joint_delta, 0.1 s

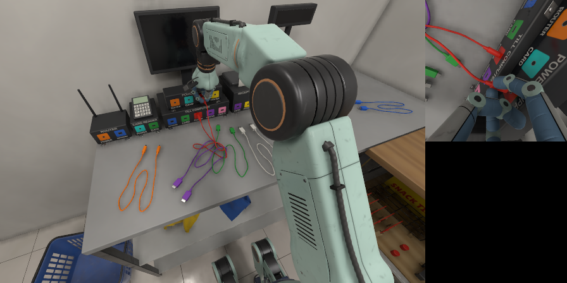R joints -1 23 60 0 69 1, 647 9 116, 25 0 -97, 97 -1 25, 16, tips 0 28 102, 9 -2 143, -10 -1 144. Torso joints 48. Base. Head -21 47. Camera 90 182 490, 64 -24 -73, -35 -94 0

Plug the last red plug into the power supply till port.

R501509484500507499503t500500500i478498487m521498488 B500500500
